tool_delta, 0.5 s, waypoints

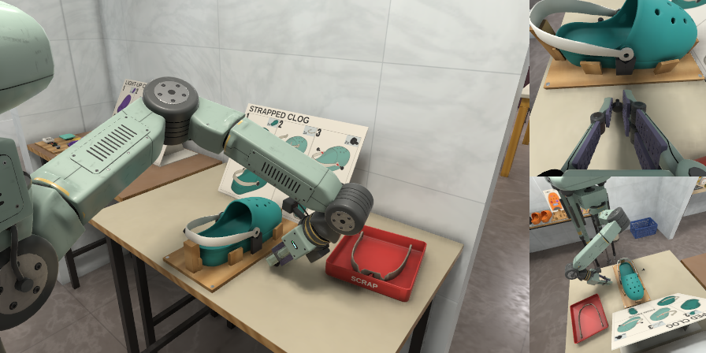R 32 487 679, -47 75 47, 70 0 71, 16. Base. Camera 527, 0 40 92, 100 -1 0

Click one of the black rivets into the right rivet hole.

R547516497506545496484
